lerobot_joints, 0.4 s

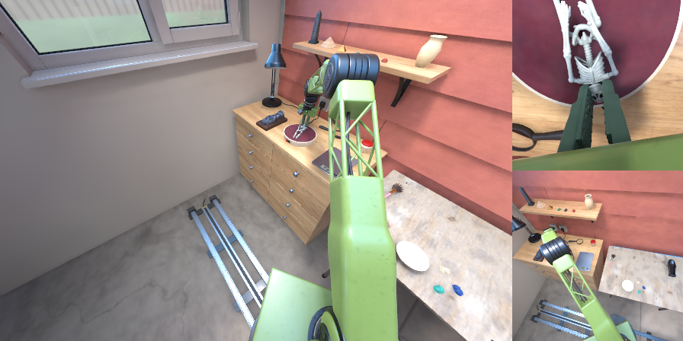R joints -15 55 65 0 60 29, 1041 259 871, 0 0 -100, 24 97 0, 14. Torso joints 567. Base. Camera 15 222 1488, 64 23 -73, 34 -94 0
{"j1.pos": -14.7, "j2.pos": 55.1, "j3.pos": 65.0, "j4.pos": 0.3, "j5.pos": 59.8, "j6.pos": 28.5, "grip.pos": 14, "t1.pos": 566.6, "forward.pos": 0.0, "left.pos": 0.0, "turn_left.pos": 0.0}

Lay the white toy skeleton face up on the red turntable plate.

{"j1.pos": -14.6, "j2.pos": 55.0, "j3.pos": 65.3, "j4.pos": 0.3, "j5.pos": 59.6, "j6.pos": 28.4, "grip.pos": 9, "t1.pos": 566.6, "forward.pos": 0.0, "left.pos": 0.0, "turn_left.pos": 0.0}
